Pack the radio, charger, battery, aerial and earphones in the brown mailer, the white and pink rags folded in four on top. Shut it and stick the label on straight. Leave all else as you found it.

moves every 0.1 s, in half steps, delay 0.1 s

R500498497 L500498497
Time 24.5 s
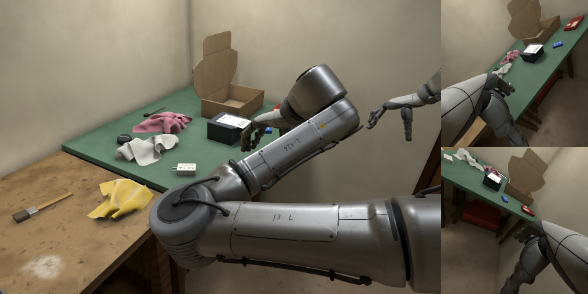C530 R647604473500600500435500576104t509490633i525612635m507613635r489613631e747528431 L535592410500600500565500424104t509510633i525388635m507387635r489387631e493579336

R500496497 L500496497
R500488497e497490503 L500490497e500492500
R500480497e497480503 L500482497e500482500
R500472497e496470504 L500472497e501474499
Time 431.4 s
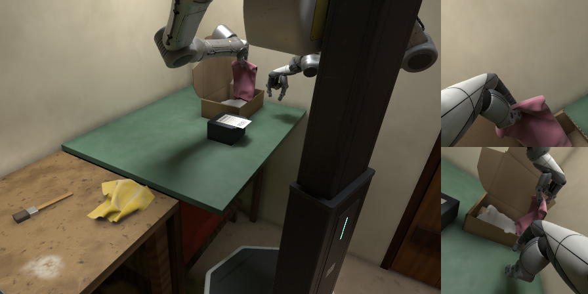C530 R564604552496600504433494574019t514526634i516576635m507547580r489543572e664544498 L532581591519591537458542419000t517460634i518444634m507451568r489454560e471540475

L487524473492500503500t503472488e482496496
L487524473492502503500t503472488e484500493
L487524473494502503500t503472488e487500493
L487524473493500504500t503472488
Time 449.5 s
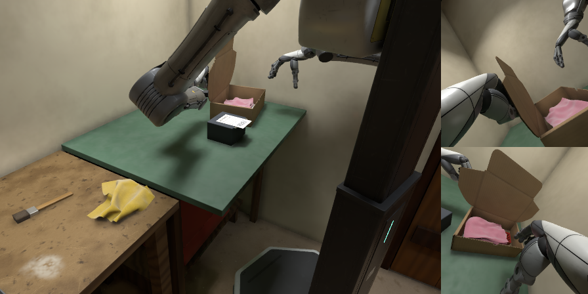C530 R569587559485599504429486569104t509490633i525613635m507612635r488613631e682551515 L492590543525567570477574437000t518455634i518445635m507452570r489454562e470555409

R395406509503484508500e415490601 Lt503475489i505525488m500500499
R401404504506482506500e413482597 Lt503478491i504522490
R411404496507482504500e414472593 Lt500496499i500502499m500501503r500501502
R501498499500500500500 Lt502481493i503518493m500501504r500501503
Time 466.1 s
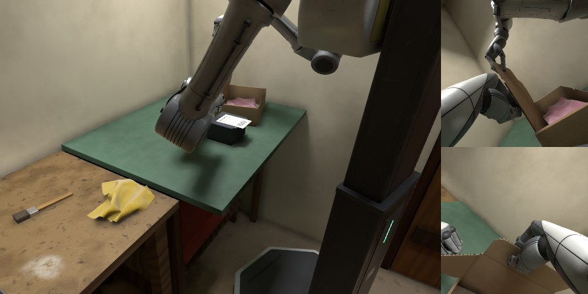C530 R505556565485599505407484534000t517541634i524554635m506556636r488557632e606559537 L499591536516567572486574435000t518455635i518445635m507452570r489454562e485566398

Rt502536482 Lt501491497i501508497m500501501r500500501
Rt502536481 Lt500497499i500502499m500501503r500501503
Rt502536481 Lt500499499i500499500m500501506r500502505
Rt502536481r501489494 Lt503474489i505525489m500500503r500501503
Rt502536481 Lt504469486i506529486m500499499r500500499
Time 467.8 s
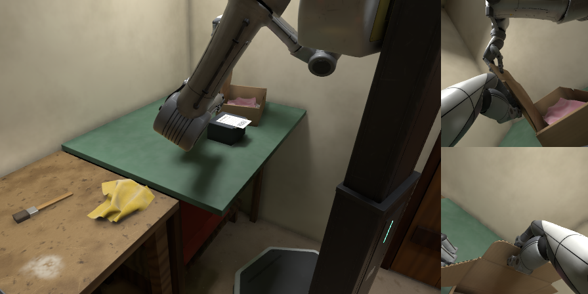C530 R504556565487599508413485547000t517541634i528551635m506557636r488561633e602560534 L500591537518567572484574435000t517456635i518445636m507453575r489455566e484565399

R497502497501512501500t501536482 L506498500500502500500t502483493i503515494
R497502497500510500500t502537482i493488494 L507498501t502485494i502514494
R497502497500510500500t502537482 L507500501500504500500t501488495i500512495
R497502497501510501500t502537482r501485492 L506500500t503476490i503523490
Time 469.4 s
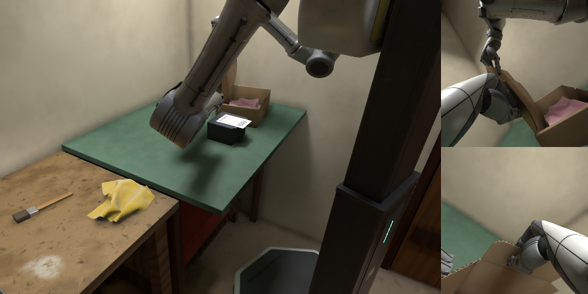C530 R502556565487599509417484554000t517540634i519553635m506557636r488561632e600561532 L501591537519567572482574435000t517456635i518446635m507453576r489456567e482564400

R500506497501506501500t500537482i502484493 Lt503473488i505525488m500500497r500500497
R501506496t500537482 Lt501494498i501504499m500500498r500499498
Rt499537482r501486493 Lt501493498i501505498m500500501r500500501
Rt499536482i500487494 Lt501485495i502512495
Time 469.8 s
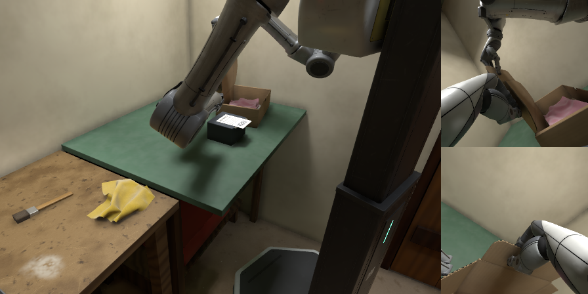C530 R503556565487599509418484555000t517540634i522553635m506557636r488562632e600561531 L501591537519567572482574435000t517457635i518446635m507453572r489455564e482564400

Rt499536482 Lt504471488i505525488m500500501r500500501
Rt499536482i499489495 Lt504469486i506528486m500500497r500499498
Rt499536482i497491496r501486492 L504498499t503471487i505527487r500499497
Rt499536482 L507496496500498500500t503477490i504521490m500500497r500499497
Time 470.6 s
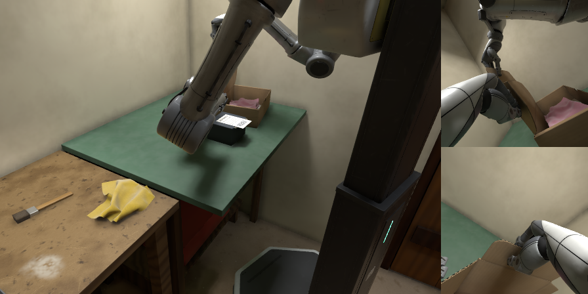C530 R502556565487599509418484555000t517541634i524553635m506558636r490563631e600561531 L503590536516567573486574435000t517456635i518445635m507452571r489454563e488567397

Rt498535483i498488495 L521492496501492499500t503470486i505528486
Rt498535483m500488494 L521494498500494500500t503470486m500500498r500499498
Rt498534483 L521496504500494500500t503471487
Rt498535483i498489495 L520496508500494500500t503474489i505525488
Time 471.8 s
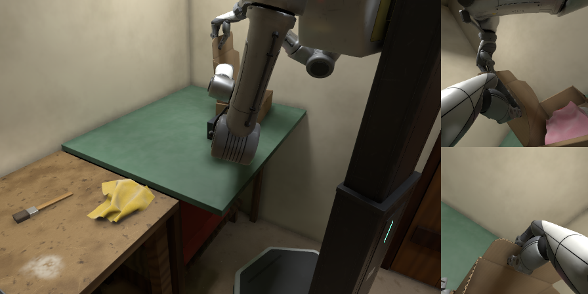C530 R503556566487599509418484555000t517542633i526554635m507558636r489562631e600561531 L513588541505567574497574433000t517456635i521446635m507452570r489455563e515576401

Rt498533483 L509498508t503472488i502525488m500500501r500500501
Rt498533484 L506498506500496500500t503473488m500499499r500499499
Rt498533484 Lt502486495i501512495r500499499
Rt498533484i496489496 Lt501495498i500503499m500500502r500501501
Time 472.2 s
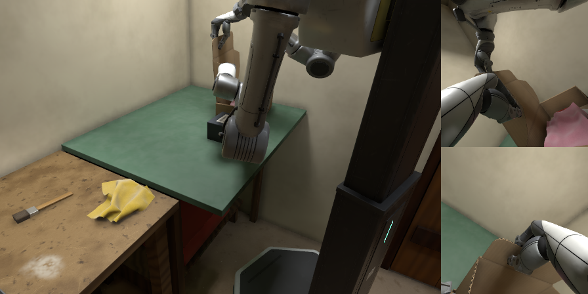C530 R503556566486599509418484555000t517542633i526554635m507558636r489562631e600561531 L515588542502567574499574433000t517456635i518446635m507452570r489454563e520577402

Rt498533484 Lt501491497i501507498m500501504r500502504
Rt498533484 Lt502477491i503521491m500501503r500501502
Rt498533484i496487494 Lt502478492i503519492m500500499r500500499
Rt498533484r500488494 Lt500498499i499499500m500500501r500499500
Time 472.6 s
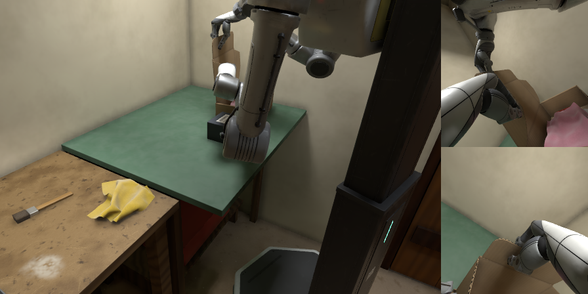C530 R503556566487599509418484555000t517542633i526554636m507558636r489562630e600561531 L515588542502567574499574433000t517457635i519447635m507453574r489456565e520577402

Rt498533484 Lm500500503r500501503
Rt498533484i496488495 Lt502488496i501508497m500500505r500501505
Rt498533484m499487493 Lt504468486i506528486m500500499r500501500
Rt498533484 Lt504468486m500500497r500500497
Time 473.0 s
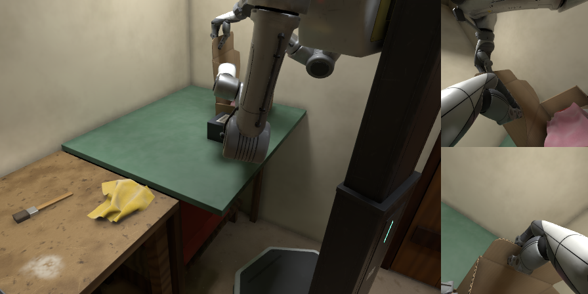C530 R503556566486599509418484555000t517542633i527554636m507558636r489562630e600561531 L515588542502567574499574433000t517457635i518445635m507453577r489456568e520577402

Rt498533484 L499498496t504470486
Rt498533484 L497498492t503472488i505525488m500500497r500499497
Rt498533484 L496498484t503473488m500500497r500499497
Rt498533484 L494498480t503474489i505524489m500500497
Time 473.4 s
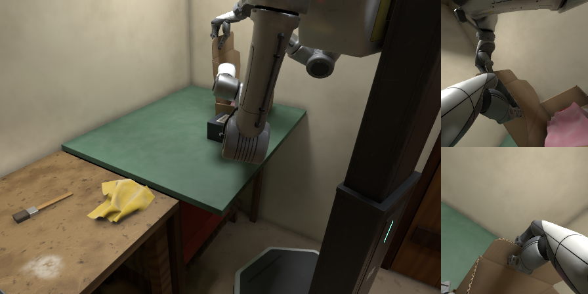C530 R503556566486599509418484555000t517542633i527554636m507558636r489562630e600561531 L514588541502567574499574433000t517456635i518446635m507453572r489455563e519577401

Rt498533484 L491498475499500501500t502481493i503517493m500499498r500499498
Rt498533484 L490498470t501487496i502511496m500499500r500499500
Rt498533484 L490498470t501498499i500499500m500500504r500500503
Rt498533484 L490498470497500500500t500498499m500501506r500501506
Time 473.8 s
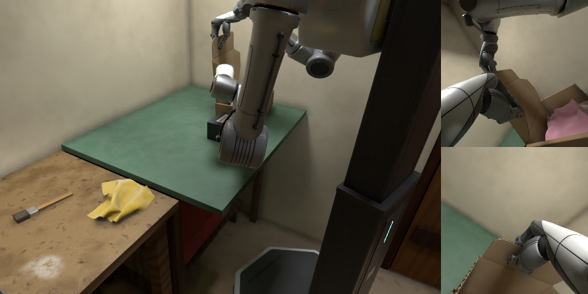C530 R502556565486599509418484555000t517542633i527554636m507558636r489562630e600561531 L512588535502568573498573432000t517457635i519446635m507452571r489455563e517577395

Rt498533484i495487494r500489494 L490498473m500501507r500502507
Rt498533484 L491498475m500500505r500501505
Rt498533484 L494498480t501494499i500501500m500500504r500501503
Rt498533484 L496498484499500501500
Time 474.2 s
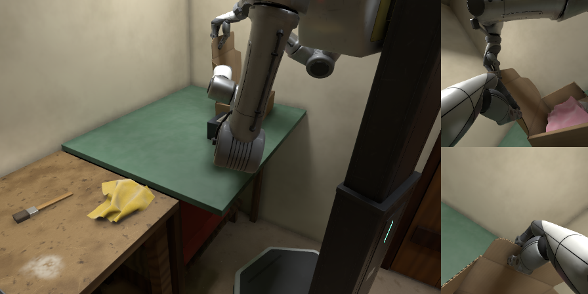C530 R502556565486599509418484555000t517543633i527554636m507557635r489561630e600561531 L510588530502569573498573431000t517459635i518446635m507453578r489456570e515576390

Rt498532484r500490495 Lt501495499i499500500r500500501
Rt498532485i495486494r500491495 Lt502479492i503517493m500500498r500500499
Rt498532485 Lt503478492i504520492m500500496r500500497
Rt498532484 Lt503477491i504521491
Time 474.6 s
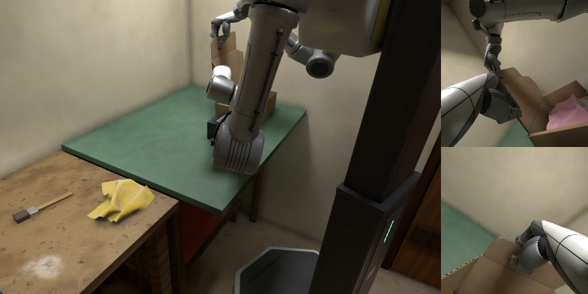C530 R502556565487599509418484555000t517543633i526555636m507557635r489561629e600561531 L510588529502569572498572431000t517456635i518445636m507453577r489457569e514575390

Rt498532484i495485493 L500498497t502479491m500500497r500500497
Rt498532484r500492496 Lt500498499i500501500m500500498r500499498
Rt498532484i496484493 Lt501490497i501508497m500500499r500499499
Rt498532484 Lt502479492i503519492m500500499r500499499
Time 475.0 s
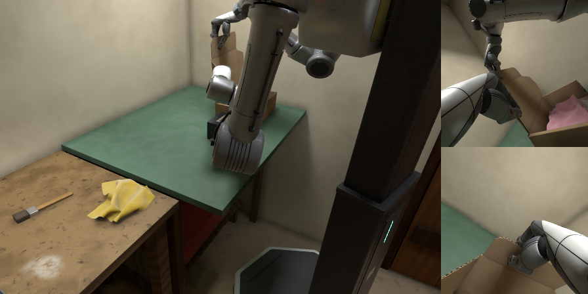C530 R502556565487599509418484555000t517543633i522555636m507557635r489561629e600561531 L510587529502569572498572431000t517456635i518444636m507453574r489456566e514575389

Rt498532484i499483492 Lt503471488i505527487m500499497r500499498
Rt497532484 Lt503475489i504524489m500500497r500499497
Rt497532484m499487493 Lt502481492i502519491m500500497
Rt497532484i497484493 Lt502482493i502518493m500500499
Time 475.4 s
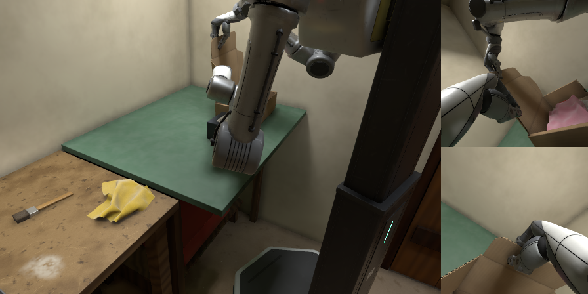C530 R502556565487599509418484555000t517543633i525555636m507557635r489561629e600561531 L510588529502569572498572431000t518455635i519445636m507453571r489455563e514575389

Rt497532484 L501500499t502479492i503521491
Rt497532485 L503500500t503474489i504525488m500499499r500500499
Rt497532485m497488494 Lt502484494i501516493
Rt497532484i496485493 Lt501489496i500511496m500500501r500500501
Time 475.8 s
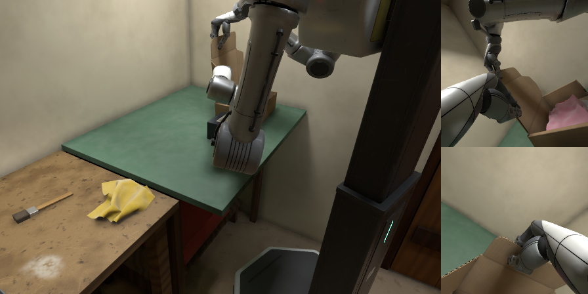C530 R502556565487599509418484555000t517543633i526555636m508557635r489561629e600561531 L510588529502569572498572431000t518455635i520445636m507452570r489455562e514575390

Rt497532484m498487493 Lt502481492i502519492
Rt497532484m500486492 Lt502478491i501522490m500501501r500500501
Rt497532484i494486494r500493496 Lt502482493i503517493
Rt497532484m497488494 Lt502484494i503515494
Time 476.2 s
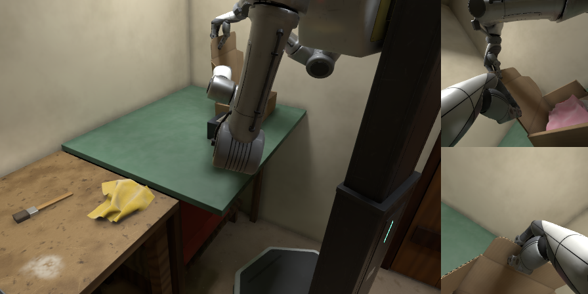C530 R502556565487599509418484555000t517543633i527554636m510557635r489561629e600561531 L510588529502569572498572431000t518455635i519445636m507452571r489455564e514575390

Rt497532484 Lt502480492i503519492
Rt497532485i497483493r500493497 Lt503477490i503523489
Rt497531485i497482492m497487493 Lt503476490m500499499r500500499
Rt497531485 Lt503477490
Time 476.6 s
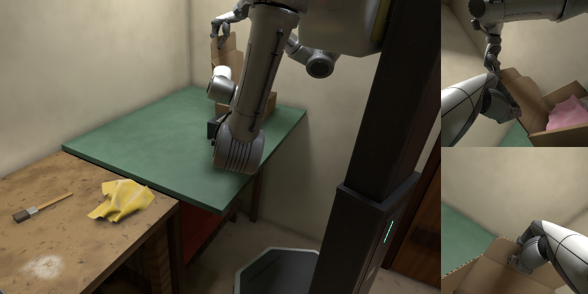C530 R502556565487599509418484555000t517543633i521556636m508557636r489561629e600561531 L510588529502569572498572431000t518455635i519445636m507453571r489455564e514575390

Rt497531484i499481491 Lt503475489i504525488m500499499r500499499
Rt497532484i495485493 Lt503474489i504526488m500500499r500499499
Rt497532485i494486494 Lt503474488m500500499r500499499
Rt497532485m497486493 Lt502478491i503522490m500500499r500500499
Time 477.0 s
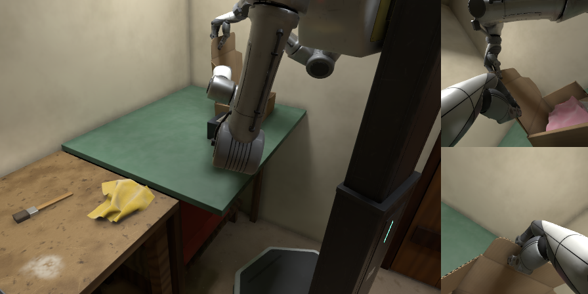C530 R502557565487599509418484555000t517543633i526554636m508557635r489561630e600561531 L510588529502569572498572431000t518455635i519446635m507452570r489454562e514575390

Rt497532484i495485493m497486492 Lt500499500i499499500m500501503r500501502
Rt497531485i496484493 Lm500501506r500502505
Rt497532485m501484491 Lt502477490i503522490m500501505
Rt497532485 Lt503472487i505528487m500499500r500500501
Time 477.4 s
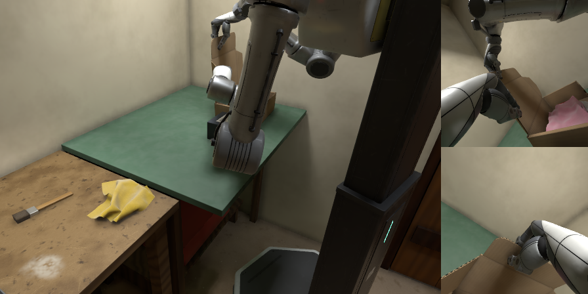C530 R502557565487599509418484555000t517543633i521555636m504558636r489561630e600561531 L510588529502569572498572431000t517455635i518444636m507453575r489456566e514575390

Rt497532485i500481492 Lt503472487i505528487m500500497r500499497
Rt497532485i500480491m497486493 Lt503474488i505527487
Rt497532484i500481491r500494497 Lt502477490i504524489m500500497r500499497
Rt497532484i498483492m497486492 Lt502479491i504522490
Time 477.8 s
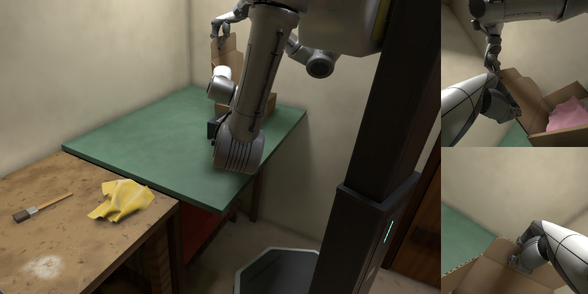C530 R503557565487599509418484555000t517542633i525554636m504557636r489561629e600561531 L510588529502569572498572431000t518455634i518445636m507453571r489455563e514575390

Rt497532484i496485493m501485490 Lt502478491i504523490
Rt496532484m503484490 Lt502477490
Rt496532484i499482492 Lt502477490
Rt496531485i500480491m498486492r500495498 Lt500498500i500501500m500500502r500501502
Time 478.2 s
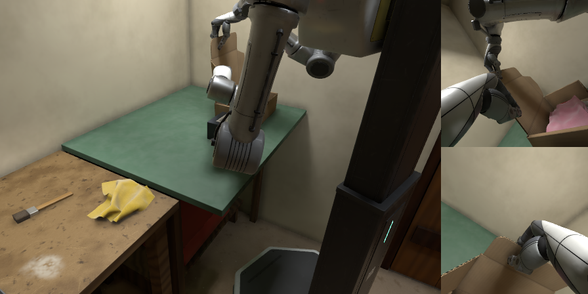C530 R502557565487599509418484555000t517543633i521555636m506557635r489561629e600561531 L510588529502569572498572431000t518455635i518445635m507452570r489454562e514575390

Rt496531484i499481491m499485491 Lm500501505r500502505
Rt495531484i497483492 Lt501489497i501510497m500501506r500502506
Rt495531485i497484493m496487493 Lt502482494i503517494m500500503r500501502
Rt495532485i496486494 Lt502484494i503516494m500500499r500499499
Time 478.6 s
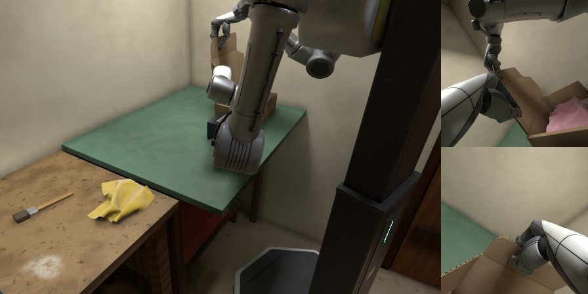C530 R502557565487599509418484555000t517543633i527554636m510556635r489561629e600561531 L510588529502569572498572431000t517456635i518444636m507453575r489456567e514575390

Rt496532485i495487495 Lt502485494i503515494
Rt496532485i495486494m496487492 Lt501487495i502513495m500500498
Rt496531485m496486492 Lt502485494i502516494r500500499
Rt496532485i495485493 Lt503478491i503522490m500499499r500500499
Rt496532485i496484493 Lt502478491m500499498r500500498
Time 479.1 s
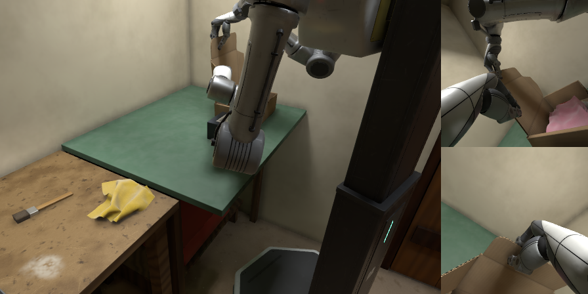C530 R502557565487599509418484556000t517543633i524555636m510557635r489561629e600561531 L510588529502569572498572431000t518455635i521444636m507453573r489455565e514575390

Rt496532485i497483492 L499498501t501484494i500516493
Rt496532485i500480491m496486492 L496498504499500499500t502479492i503520492m500500499
Rt497532484i499478489m496487492r500496499 L493498507497500500500t502478491i504522491
Rt498532485i494479490 L490496510497500500500t502479491i504521491m500500499r500499499
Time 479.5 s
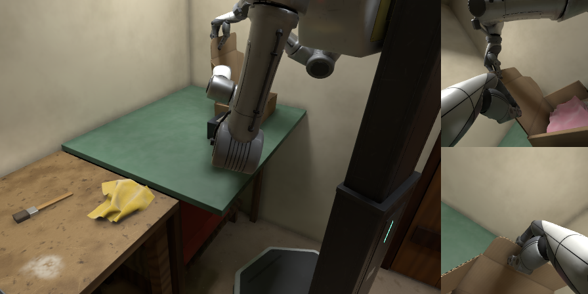C530 R502557565487599509418484555000t517542633i526554636m509556635r489560629e600561531 L509588530502570572498572430000t518455635i518444636m507452571r489455563e513575390

Rt498532485m498486492 L486494514494500500500t500499499i499499500m500501502r500500502
Rt497532484i495479489m502484490r500495498 L485494516494500500500m500501505r500501504
Rt497532484i495478488 L489496520494500500500t503476490i504523490
Rt497532484i494476487m503486491 L495496523493500499500t504469486i506530485m500499501r500500499
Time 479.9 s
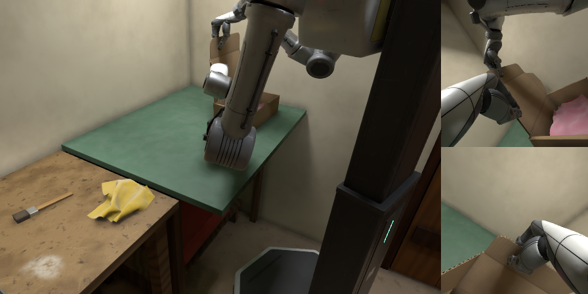C530 R503557566487599509419484556000t517543633i525556636m504555635r488557629e600561531 L506587533502572569498569428000t517457635i518443636m507454573r489456566e508575395

Rt497531485i494474487m499487493r501501501 L504496524t504470487m500499498
Rt497531485m498488493 L513494521497498500500t502479492i503521491
Rt498531485r500501501 L517494520t503473488i505526487m500498500r500499497
Rt498531485m500487492 L520496520499498499500t503478491i504522490m500497500
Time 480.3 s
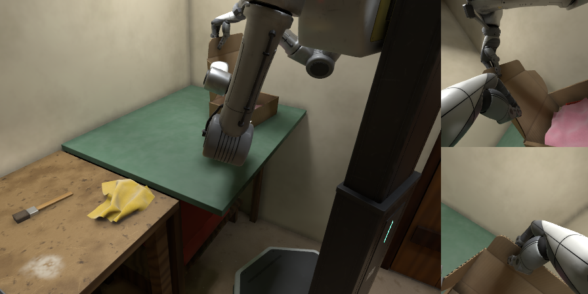C530 R502557566486599510419483556000t517543633i524556636m503555635r489557629e600561531 L508587537501574568499568426000t518455635i519445636m507455569r489455564e511576399

Rt498531485i495474486m503485491r500500501 L517496520499496499500t501486495i501514495m500497502r500499499
Rt498531485m502486491 L513496521t503478491i504522490
Rt498531485i495473486m499488494r500499500 L511496523497496500500t502478491
Rt498531485m499489494r500498499 L510496524499494499500t502478491i504522491m500499502
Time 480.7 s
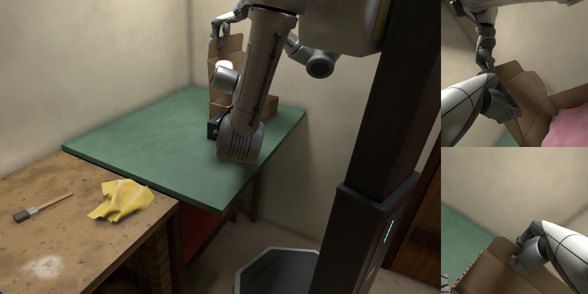C530 R502557566486599510419483556000t517543633i524556636m508555634r489557630e600561531 L512586541500574567501567426000t518455635i518445636m507453568r489454563e518577404

Rt499532485m498490495 L511498523499494499500t502478491
Rt498532485 L511498523500492500500t502482493i503517493
Rt499532485r500499500 L509500523500490500500t500499500i500499500m500500504r500501503
Rt499532485i495473486m498489494 L506500523500490500500t501494498i500504498m500500506r500502505
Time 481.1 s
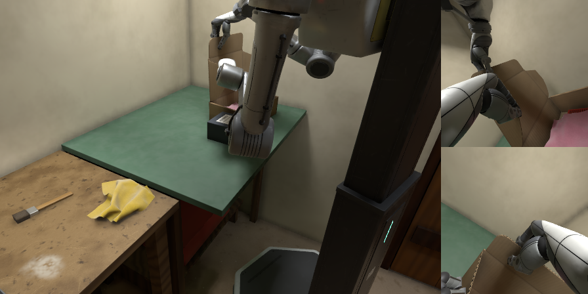C530 R502556565487599509419484556000t517543633i524555636m507555635r489556629e600561531 L514586547496574567505567426000t518455635i520445636m507453570r489454563e527578410

Rt499532485 L504500524499490501500t503476490i503524489m500500504r500501503
Rt499532484i495473485r500498499 L502500524499490501500t504470486i505531485m500499499r500500498e537496534
Rt499532485m500488493 L499500521500492500500t504471486m500500497e526496531
Rt499532485i495473485 L496500518500492500500t503475489i505525488m500500497e521496527
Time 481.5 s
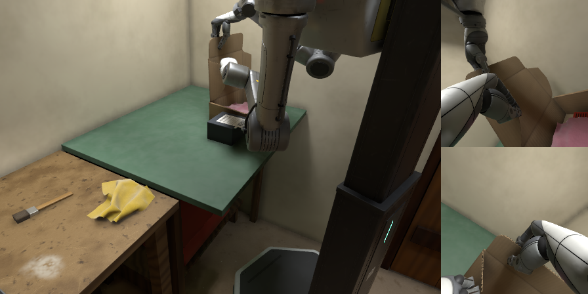C530 R503556565486599509419484556000t517542633i524555636m506555635r489556630e600561531 L514587552491574566510567426000t518455634i518445636m507453573r489455565e536577417

Rt499532485m499489494 L497500514500492500500t502479492i504521491m500499497r500499498e516496521
Rt499532485m497492496 L497500509t502478491i504522490m500499499
Rt499532485i495473485 L499500504500498500500t502479491i504521491
Rt499532485i494472485m499489494 Lt502481492i503519492
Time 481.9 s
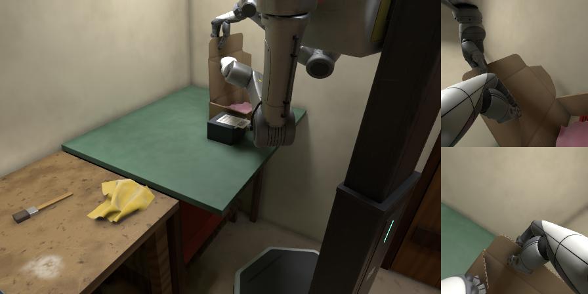C530 R502556565486599509419484556000t517542634i524555636m506555635r489556629e600561531 L514587555488574566514567427000t518455635i518445636m507452569r489454562e538576420

Rt499532485 Lt502480492m500500501r500500501
Rt499532485 Lt502479491i503522490
Rt499532484i494471484m500488493 Lt502478491
Rt499532485 Lt502478491i501522490r500500499
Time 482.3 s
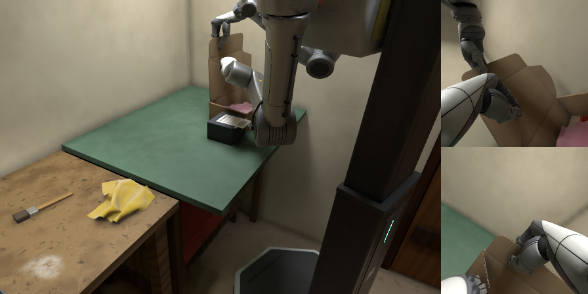C530 R503556565486599509419484556000t517542634i525555636m505555635r489556629e600561531 L514587556488574566514567427000t518455634i521445636m507452570r489454563e538576420

Rt499532485m502487493 Lt502477490i502523489r500500499
Rt499532484i494472484m503485491 Lt503478491i503523490m500499500
Rt499532485r501499500 Lt502477491
Rt498532484m503487491 Lt503478491i504522490
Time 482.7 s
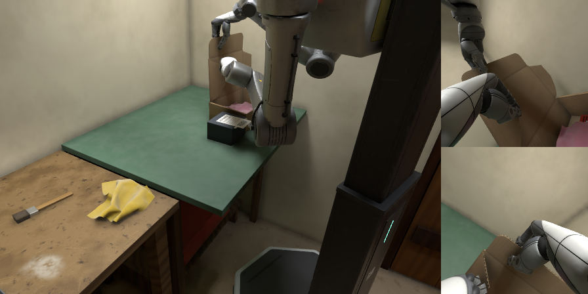C530 R502556565486599509419484556000t517542634i524555636m503554634r488555629e600561531 L514587556488574566514567427000t518455634i519445636m507452570r489454562e539576420

Rt499533484m499492495 Lt500499500i500499500m500501502r500501502
Rt499533484m499493496 Li500499500m500501505r500502505
Rt499533484m501490494r500498499 Lt503478491i504521491r500501504
Rt499532484 Lt503472488i505528488m500499501r500499500
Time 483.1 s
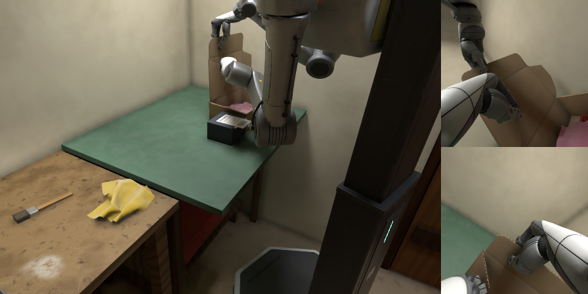C530 R503556565486599509419484556000t517542634i525555636m506555634r489555630e600561531 L514587556488574566514567427000t517456635i518443636m507453573r489456565e538576420

Rt499532485m499492496 Lt503474488i505526488m500499498r500499497
Rt499533484m498495497 Lt502482493i503518493
Rt499533485 Lt501488496i502511496r500500499
Rt499532484m499492496 Lt502485494i502515494
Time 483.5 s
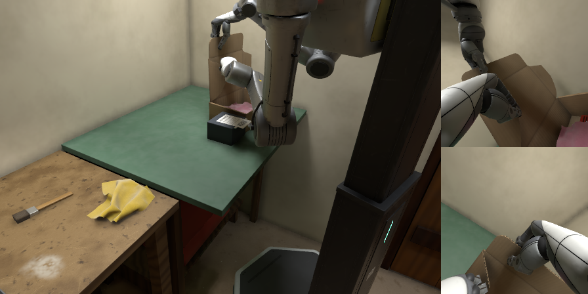C530 R503556565486599509419484556000t517542634i525555636m507555635r489555630e600561531 L514587556488574566514567427000t518455635i519445636m507452572r489455563e538576420

Rt499532484 Lt500499500i497500500m500500502r500501502
Rt499532484 Lm500501505r500501504
Rt499532485 L499498496m500501506r500501505
R500504497500498500500t500532485 L500498492t502484494i502514495e483502494
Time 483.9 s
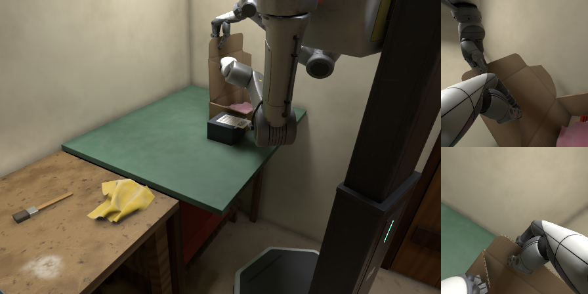C530 R503556565486599509419484556000t517542633i525555636m507555635r489555630e600561531 L514587556488574566514567427000t517457635i518444636m507453574r489456566e538576420

R500504497500496500500t500532485 L500498486500502500500t502483494i503516494m500499500r500499500e474504486
R500502497501494499500t500532485 L500498480t502483494i503516494m500499498r500500498e473504482
R500502497500492497500t500532485 L498500476500502500500t501487495i501512495r500500497
R500502497499492499500t500532485m499493496 L498500473500504500500t501488496i500511496m500500498r500500498
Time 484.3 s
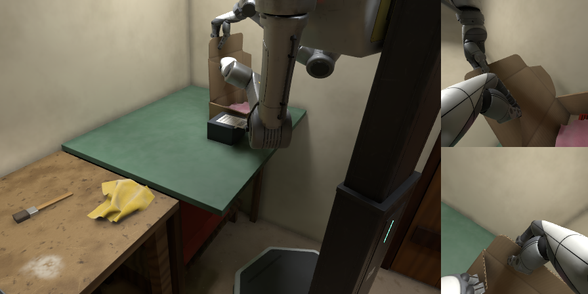C530 R502556566487599509417484554000t517542634i525555636m507555635r489555629e600560532 L513587552488574566513567427000t517456635i520445636m507453575r489456567e534577415

R499502499500492500500t500532485 L500498472t501486495i501513495m500500499
R499502499500492500500t500532485 L497498472500502500500t503476490i505523490m500500498r500499499
R500502497500492500500t500532485m500492496 L498500470t502482493i503517493m500499498r500499498
R500502497500490500500t500532485 L500500472t501485495i502513495
